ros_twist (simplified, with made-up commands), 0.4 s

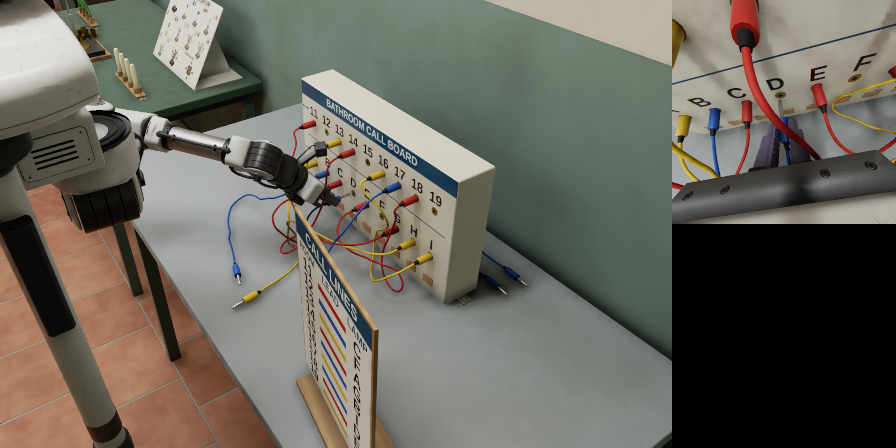R 723 95 103, 71 0 -71, -1 -100 -2, 14. Base. Camera 104 -848 885, 44 66 -60, 82 -57 -2

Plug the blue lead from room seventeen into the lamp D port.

twist: {linear: {x: 0.001, y: -0.007, z: 0.003}, angular: {x: -0.02, y: 0.11, z: -0.02}}
gripper: {position: 0.000}
cmd_vel: {linear: {x: 0.000, y: 0.000}, angular: {z: 0.000}}
